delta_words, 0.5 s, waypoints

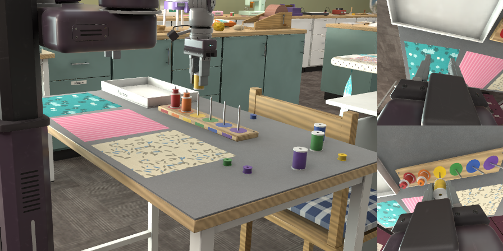R 38 256 1376, 0 100 0, 59 0 -81, 31. L -251 219 1610, 0 100 0, 59 0 -80, 46. Base. Camera 378, 1 28 96, 100 -3 0

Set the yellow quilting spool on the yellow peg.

R left 1 down 11 away 1 tipaway 0 close 3 L tipaway 0 B500500500
